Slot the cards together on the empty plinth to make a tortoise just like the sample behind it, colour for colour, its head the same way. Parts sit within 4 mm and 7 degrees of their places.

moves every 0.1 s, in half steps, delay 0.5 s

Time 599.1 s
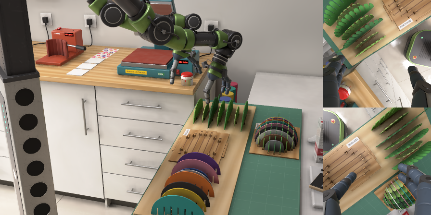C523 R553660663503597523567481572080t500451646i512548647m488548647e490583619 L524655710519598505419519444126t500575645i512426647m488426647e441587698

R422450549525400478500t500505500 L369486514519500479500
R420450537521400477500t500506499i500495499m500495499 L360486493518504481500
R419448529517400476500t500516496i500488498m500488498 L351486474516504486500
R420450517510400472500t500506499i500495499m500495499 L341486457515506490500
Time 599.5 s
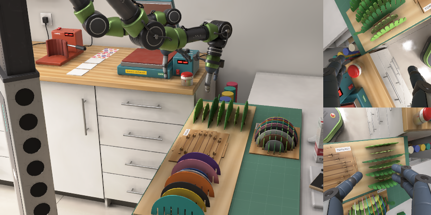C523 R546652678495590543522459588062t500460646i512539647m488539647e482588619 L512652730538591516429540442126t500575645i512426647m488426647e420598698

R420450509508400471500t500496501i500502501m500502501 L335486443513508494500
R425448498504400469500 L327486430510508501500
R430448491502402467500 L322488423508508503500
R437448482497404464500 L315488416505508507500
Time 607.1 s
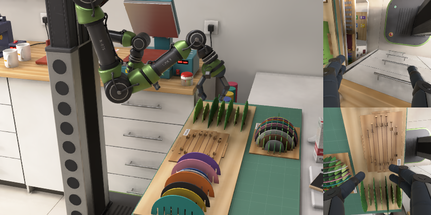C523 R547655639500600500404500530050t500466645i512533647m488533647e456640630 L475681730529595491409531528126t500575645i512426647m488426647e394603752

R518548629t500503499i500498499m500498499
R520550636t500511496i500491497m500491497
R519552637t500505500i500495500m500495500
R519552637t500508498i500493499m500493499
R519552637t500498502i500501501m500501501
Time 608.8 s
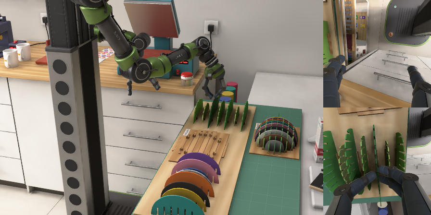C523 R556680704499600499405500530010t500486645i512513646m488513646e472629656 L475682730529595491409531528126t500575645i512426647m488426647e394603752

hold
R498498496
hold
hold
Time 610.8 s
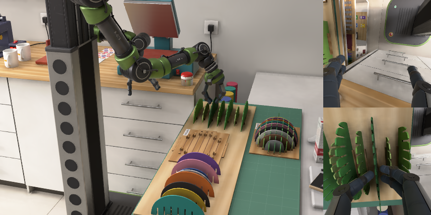C523 R556686704500600500404500530013t500485646i512514646m488514646e472630656 L475682730529595491409531528126t500575645i512426647m488426647e394603752

R500498497t500505500i500495500m500495500
R500486497t500504498i500497499m500497499
R496474495t500511494i500492496m500492496
R492464474t500517490i500487493m500487493
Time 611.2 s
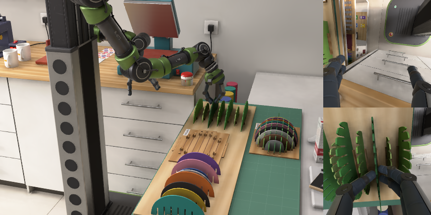C523 R557686704500600500404500530003t500490646i512509647m488510647e472629656 L475682730529595491409531528126t500575645i512426647m488426647e394603752

R484464448t500518490i500486493m500486493
R475474413500500503500t500518490i500485493m500486493
R467486387
R464492372502500504500t500517491
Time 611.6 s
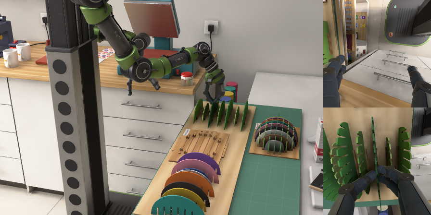C523 R557685704500600500405500530000t500492646i512508647m488508647e472630656 L475682730529595491409531528126t500575645i512426647m488426647e394603752

R460496367502500504500
R460498367
R459498366501500506500
R460498364
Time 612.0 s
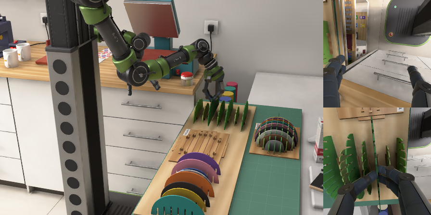C523 R554680694499600500405499530000t500493645i512507646m488507646e467634649 L475682730529595491409531528126t500575645i512426647m488426647e394603752

R462498365501500506500
R462498365
R460498367499500504500
R460498367499500504500
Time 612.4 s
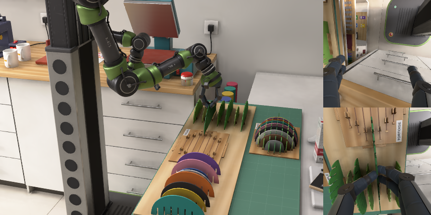C523 R548680673497600502405497530000t500493645i512507646m488507646e457639638 L475682730529595491409531528126t500575645i512426647m488426647e394603751

R463498374499500504500
R469498391
R476500416500500503500
R484500448
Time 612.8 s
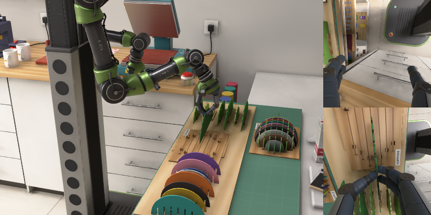C523 R542680652495600502405494529000t500493645i512507646m488507646e448641631 L475682730529595491409531528126t500575645i512426647m488426647e394603752

R491500473
hold
hold
hold
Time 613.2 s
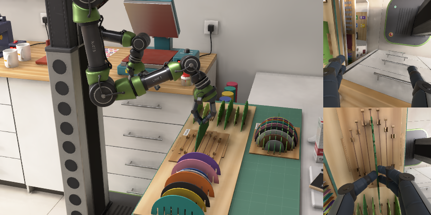C523 R537679634493600503405493529000t500493645i512507646m488507646e441642627 L475681730529595491409531528126t500575645i512426647m488426647e394603752

R500504500500500503500
R502508501
R502512501
R502514501
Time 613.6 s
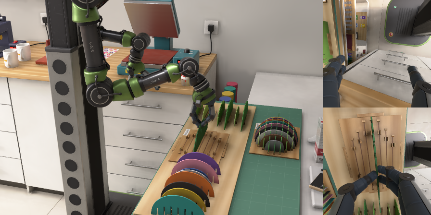C523 R536679631492600503405492529000t500493645i512507646m488507646e440642627 L475682730529595491409531528126t500575645i512426647m488426647e394603752

R500514503
R499514502
R500516500
R498518499
hold
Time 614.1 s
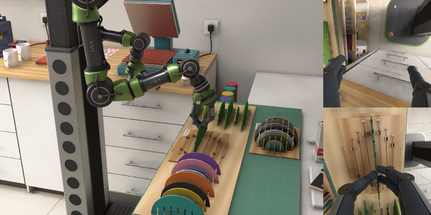C523 R536681631491600503405491529000t500493645i512507646m488507646e440642627 L475682730529595491409531528126t500575645i512426647m488426647e394603752

hold
R500502500
hold
hold
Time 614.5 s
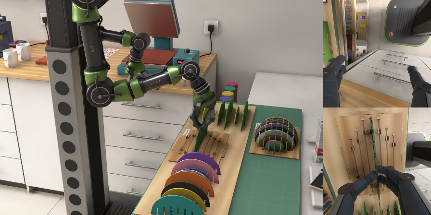C523 R536683631491600503405491529000t500493645i512507646m488507646e440642627 L475682730529595491409531528126t500575645i512426647m488426647e394603752

hold
hold
R499500502
hold
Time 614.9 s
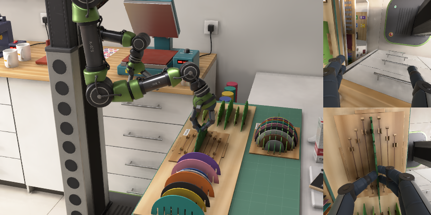C523 R536685631491600503405491529000t500493645i512507646m488507646e439642627 L475682730529595491409531528126t500575645i512426647m488426647e394603752

hold
R500500500t500516492i500484492m500485493
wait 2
R500498500t500508497i500492497m500492497
R500496500t500501500i500500501m500500501
R500494500t500499500i500502500m500502500
R500492500t500498499i500503499m500503499
R500486500t500497499i500503499m500503499
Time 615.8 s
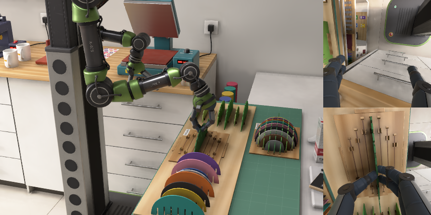C523 R536685631491600503405491529000t500493645i512507646m488507646e439642627 L475682730529595491409531528126t500575645i512426647m488426647e394603752

R503476502t500494500i500505500m500505500
R512462517
R527452538
R542462570500500497500
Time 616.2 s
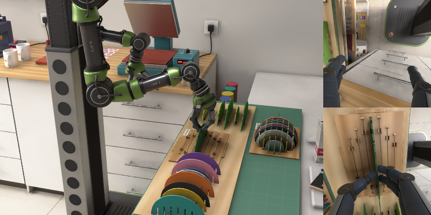C523 R536684631491600503405491529002t500491645i512509647m488509647e440642627 L475682730529595491409531528126t500575645i512426647m488426647e394603752

R555480597
R563496616498500496500
R567504624
R567506626499500494500
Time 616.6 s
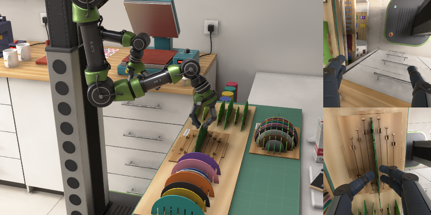C523 R537679633491600503405491529011t500485645i512514647m488514647e442642627 L475681730529595491409531528126t500575645i512426647m488426647e394603752

R566506628499500494500
R565506627499500494500
R565506627499500494500
R566506625500500493500
